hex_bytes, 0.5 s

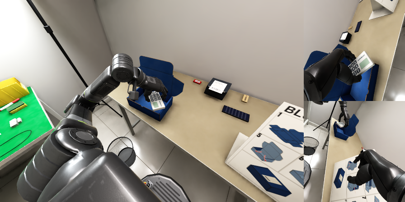R 365 296 8, -9 97 20, -37 -22 90, 32, tips 15 14 125, 15 79 126, 6 43 75, -10 40 66, -22 39 60. L -6 356 351, -3 98 19, -98 1 -20, 53, tips 16 -14 124, 24 -82 125, 7 -82 125, -10 -43 56, -22 -42 51. Base. Head 38 42. Camera 1313, -5 73 68, 100 7 0

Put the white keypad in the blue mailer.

802802800800800800A988008008008008008008008008008008008008008008006E588E8907B47FE65C9C48008008008008008008008008008008008008008008007FF804800800800
